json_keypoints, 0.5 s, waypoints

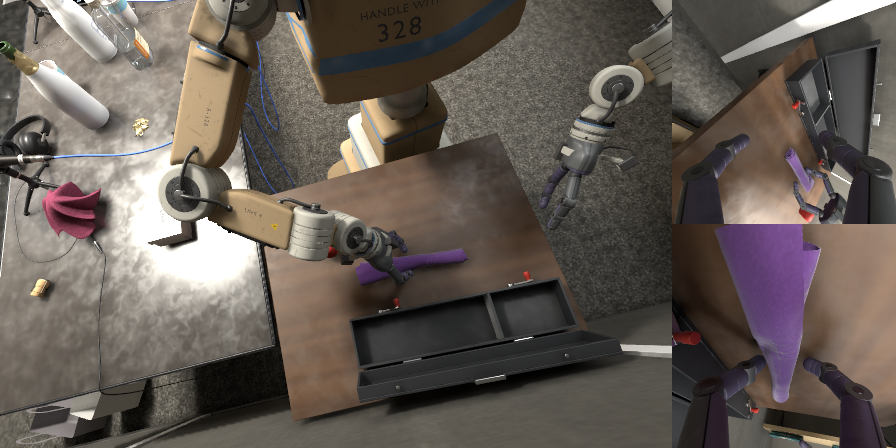R 391 -165 19, 23 46 -86, -96 24 -13, 42, tips 0 -29 146, 0 30 146. L 422 123 107, 52 -46 -72, 56 -46 69, 80, tips 0 48 146, 0 -48 146. Base. Camera 526 -271 797, -34 -1 -94, 35 93 -14
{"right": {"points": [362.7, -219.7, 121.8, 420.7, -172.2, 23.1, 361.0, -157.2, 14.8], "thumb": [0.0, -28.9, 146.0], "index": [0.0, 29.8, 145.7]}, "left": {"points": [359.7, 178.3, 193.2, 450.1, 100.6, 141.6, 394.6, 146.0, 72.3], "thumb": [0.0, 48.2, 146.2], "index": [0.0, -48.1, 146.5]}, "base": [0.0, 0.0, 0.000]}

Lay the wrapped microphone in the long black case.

{"right": {"points": [363.1, -220.0, 119.7, 404.8, -168.8, 18.6, 378.9, -162.2, 14.8], "thumb": [0.0, -14.4, 146.1], "index": [0.0, 16.7, 146.2]}, "left": {"points": [360.2, 178.2, 193.1, 450.6, 100.4, 141.5, 395.0, 145.9, 72.1], "thumb": [0.0, 48.5, 146.2], "index": [0.0, -47.6, 147.0]}}
